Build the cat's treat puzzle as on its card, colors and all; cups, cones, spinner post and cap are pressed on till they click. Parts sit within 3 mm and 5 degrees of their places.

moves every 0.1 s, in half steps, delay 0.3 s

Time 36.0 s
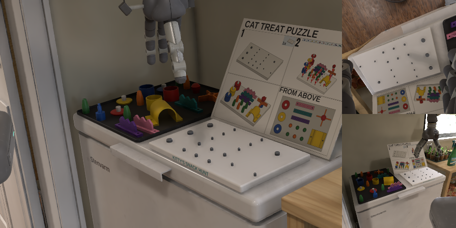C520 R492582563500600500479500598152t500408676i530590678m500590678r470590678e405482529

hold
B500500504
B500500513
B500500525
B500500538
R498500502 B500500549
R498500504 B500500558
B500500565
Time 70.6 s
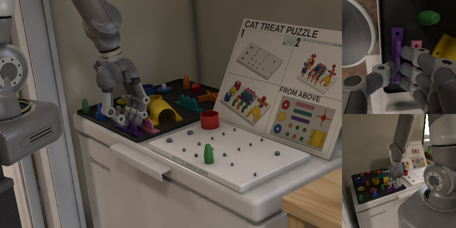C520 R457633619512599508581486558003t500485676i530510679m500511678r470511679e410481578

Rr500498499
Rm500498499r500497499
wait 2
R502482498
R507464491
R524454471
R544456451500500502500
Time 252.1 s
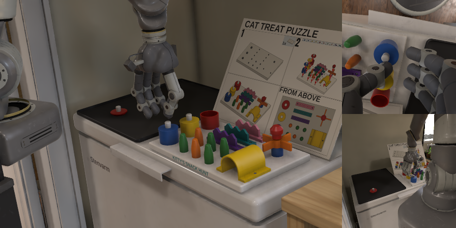C520 R481618595500600500431500572023t500477675i530520677m500524678r470520677e417481566

R447500594r500501500
R449500593
R449500593
R447500593
R447502593
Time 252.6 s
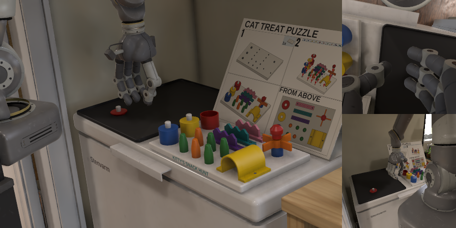C520 R467618621500600499431501572024t500476676i530522678m500523678r470522678e413481572

R449502593
R451504589
R457508580
R467514561e520514533
R480520536e520514522
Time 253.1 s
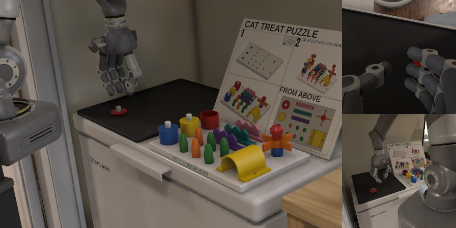C520 R453618646500600499431501572024t500475676i530522678m500523678r470522678e416483581

R490518515
R497508506
R500502500
hold
hold
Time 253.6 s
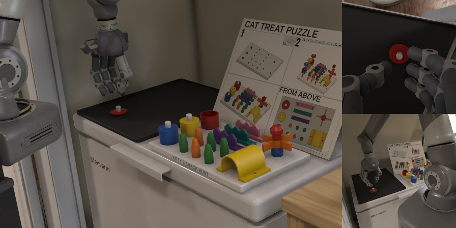C520 R446622658500600500431500572024t500475676i530522678m500523678r470522678e420487589

R500514500
R498532502
R500548500
R500554500
R498544500
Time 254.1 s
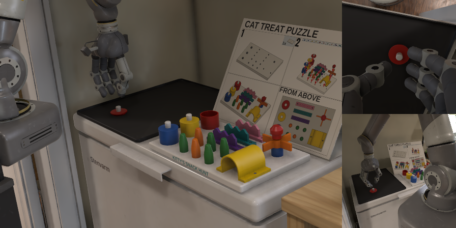C520 R446624658500600500431500572024t500475676i530522678m500523678r470522678e421487590

R498530500
R500514498
hold
hold
Rt500504500i500496500m500496500r500496500
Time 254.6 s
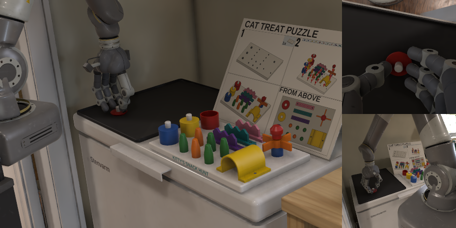C520 R446636658500600500431500572024t500475676i530522678m500523678r470522678e426492596

Rt500505500i500495500m500495500
Rt500505500m500495500r500496500
R500500500t500505500i500495500m500495500r500496500
Rt500504500i500496500m500495500r500496500
Rt500501500i500499500m500499500r500500499
Rt500504498i500500499m500498498r500500499
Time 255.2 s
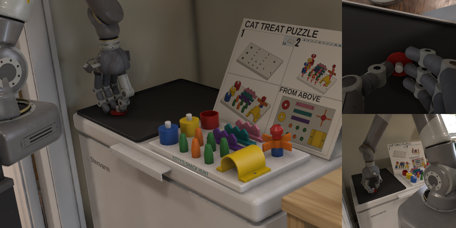C520 R446636658500600500431500572016t500479676i530518678m500519678r470519678e427492596

Rt500506497i500499499m500497498r500499499
Rt500507497i500498499m500496498
Rm500495499r500498500
hold
Rm500494498
Ri500499500m500493498r500499500
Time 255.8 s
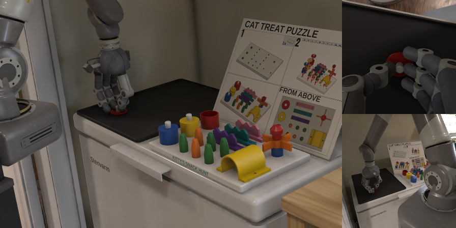C520 R446636658500600500431500572011t500483675i530515677m500518678r470516677e427492596

R500498500
R500482500
R502462498i500499500
R513440491500502500500
R526428481500506500500
R547438463500508500500
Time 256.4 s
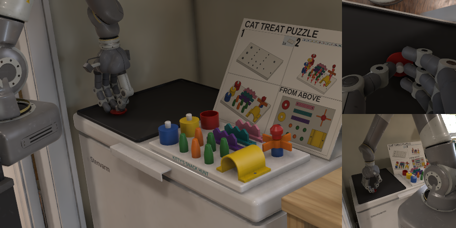C520 R446634658500600500430500572011t500483675i530513677m500518678r470514677e426491595

R567456447500508500500
R582478439498508500500
R584492435498510502500
R584498435500510500500
R584500435500508500500
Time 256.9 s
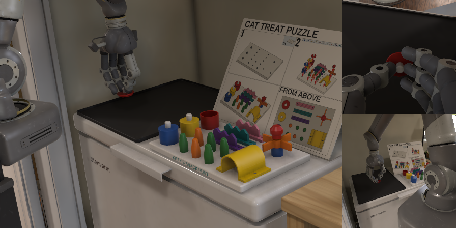C520 R456618650501600501434500575011t500483675i530512677m500518678r470514677e420485584

R584500435498508500500
R584500435498510500500
R584500435500510498500
R584500435500510498500
R582500435498510500500
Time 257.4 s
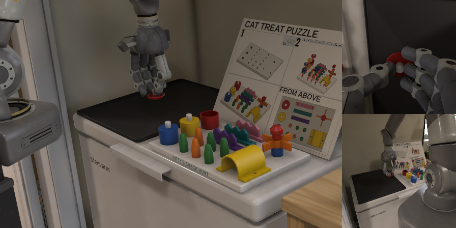C520 R479617632500600500441500581011t500483675i530512677m500518678r470514677e425486578

R582502437498508500500
R577504443500508498500
R564508449500508498500
R544512465
R526514481
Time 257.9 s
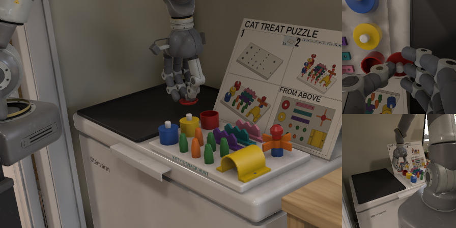C520 R502617615500600500448500586011t500483675i530512677m500518678r470514677e435489574

R511510491
Rt500504499m500492497r500499500
hold
R500498500500502500500
R500500500
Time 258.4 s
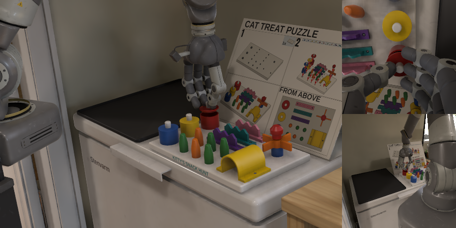C520 R513620606500600500451500587011t500483675i530512677m500518678r470514677e441492572

hold
R498504502
R498508502
R498510502
R500510500
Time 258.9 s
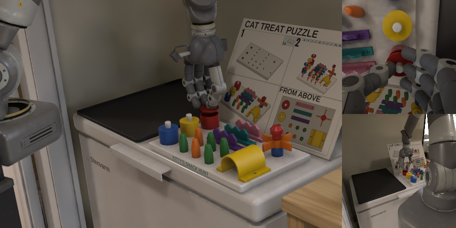C520 R513620606500600500452500588011t500483675i530512677m500517678r470513677e441492572

R500508500
R500508500
R500508500
R500506500
R500504500
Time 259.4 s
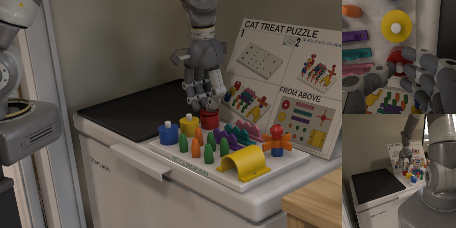C520 R513623606500600500452500588011t500483675i530512677m500517678r470513677e443493573

R500504500
hold
hold
Rt500503499m500496499
Rt500499500m500499500
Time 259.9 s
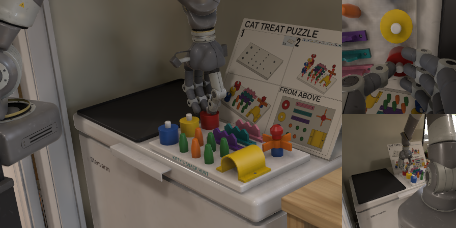C520 R513624606500600500452500588011t500483675i530512677m500517678r470513677e443493573

Rt500498500i500502500m500502500r500502500
Rt500497500i500503500m500503500r500503500
Rt500496500i500505500m500504500r500505500
Rt500496500m500504500
Rt500496500m500504500
Rt500496500m500504500
Rt500497501
hold
Rt500500501m500502501
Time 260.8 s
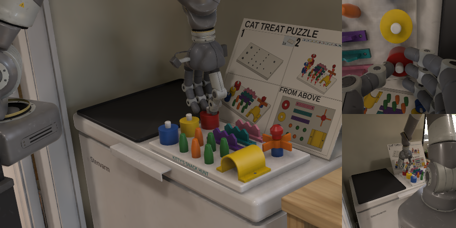C520 R513624606500600500452500588018t500479675i530517677m500521678r470518677e443493573

Rt500501500
hold
R500490500
R500474500
R500450500t500492500i500511501m500509501r500510501
R498426500t500490500i500513501m500508500r500512501
R500414500i500512501r500511501
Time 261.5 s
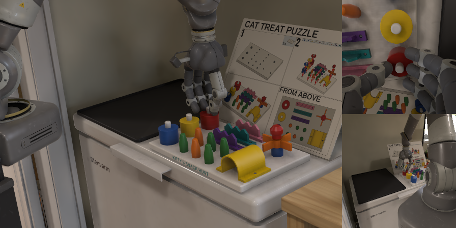C520 R513624606500600500452500588023t500477676i530518677m500523678r470518677e443493573

R500414500t500494500
R500430500r500503500
R500450500
R500472500
hold
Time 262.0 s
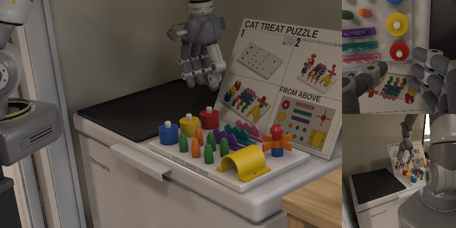C520 R513604606501600500452500588040t500468676i530530678m500531678r470530678e433488571

R500498500
hold
R500500500
hold
hold
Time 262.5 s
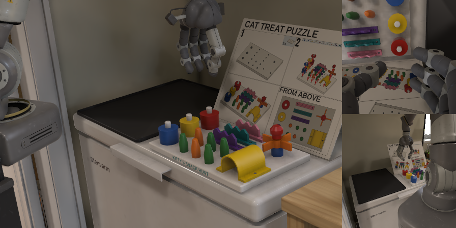C520 R513597606500600500452500588042t500466676i530531678m500532678r470531678e431486570

hold
hold
hold
hold
hold
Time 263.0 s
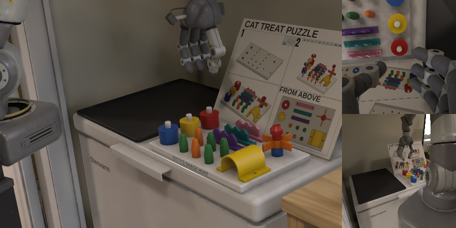C520 R513597606500600500452500588042t500466676i530531678m500532678r470531678e431486570

hold
hold
hold
hold
hold
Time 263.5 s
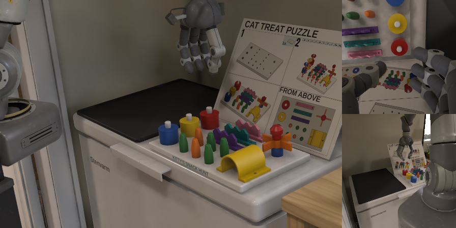C520 R513597606500600500452500588042t500466676i530531678m500532678r470531678e431486570

done
